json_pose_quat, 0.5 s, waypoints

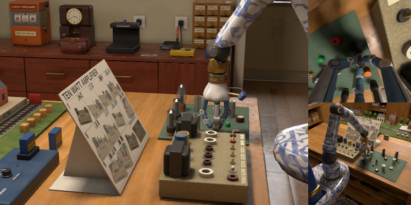R 416 -78 53, 1 0 -100, 80 60 1, 17, tips 0 -15 147, 15 9 146, -15 8 146. Base. Camera 341 1435 594, 17 -94 -30, -98 -18 0
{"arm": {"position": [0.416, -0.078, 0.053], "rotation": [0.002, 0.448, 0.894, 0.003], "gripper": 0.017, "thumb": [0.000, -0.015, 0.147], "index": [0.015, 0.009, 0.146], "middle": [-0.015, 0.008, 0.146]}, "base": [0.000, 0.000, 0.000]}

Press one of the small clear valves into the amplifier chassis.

{"arm": {"position": [0.416, -0.078, 0.061], "gripper": 0.000, "thumb": [0.000, 0.001, 0.138], "index": [-0.005, -0.002, 0.135], "middle": [0.003, -0.001, 0.136]}}
